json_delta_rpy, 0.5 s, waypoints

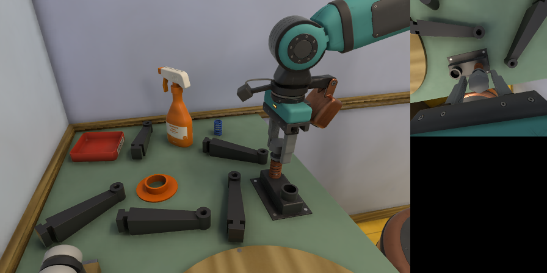R 699 0 105, 0 0 -100, 25 -97 0, 54. Camera 837 494 424, 4 -86 -50, -100 -4 -1

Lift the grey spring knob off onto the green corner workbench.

{"arm": {"position": {"x": 0.0, "y": 0.3, "z": 0.0}, "rotation": {"roll": 0.0, "pitch": 0.1, "yaw": -2.3}, "grip": 0.03}}
